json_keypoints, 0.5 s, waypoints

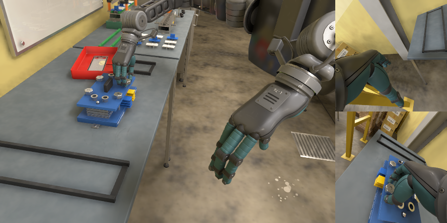R 445 -368 84, -1 1 -100, 80 59 -1, 34, tips 15 22 124, 24 72 125, 6 71 125, -10 40 66. L 496 234 229, 0 0 -100, -100 0 0, 96, tips 15 12 123, 21 -106 124, 4 -106 125, -12 -107 122. Base. Camera 792 433 533, -46 -69 -56, -85 53 5
{"right": {"points": [446.9, -369.1, 204.5, 423.4, -384.6, 84.7, 466.9, -352.4, 84.3], "thumb": [15.0, 22.2, 124.4], "index": [23.7, 71.7, 125.4], "middle": [6.5, 70.9, 125.1], "ring": [-9.9, 40.3, 65.5]}, "left": {"points": [495.8, 234.5, 348.8, 437.7, 234.4, 228.8, 553.7, 234.4, 228.7], "thumb": [15.1, 12.0, 123.1], "index": [21.1, -105.7, 124.2], "middle": [4.0, -106.2, 125.3], "ring": [-12.5, -106.9, 121.5]}, "base": [0.0, 0.0, 0.000]}

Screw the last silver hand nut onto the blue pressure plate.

{"right": {"points": [447.7, -368.6, 204.6, 446.0, -389.7, 84.4, 447.1, -345.5, 84.7], "thumb": [15.0, 27.2, 124.4], "index": [23.3, 66.0, 125.3], "middle": [6.5, 66.0, 125.2], "ring": [-9.9, 40.3, 65.6]}, "left": {"points": [496.2, 234.9, 349.1, 438.2, 234.8, 229.1, 554.2, 234.8, 229.0]}, "base": [-0.1, 0.1, -0.001]}
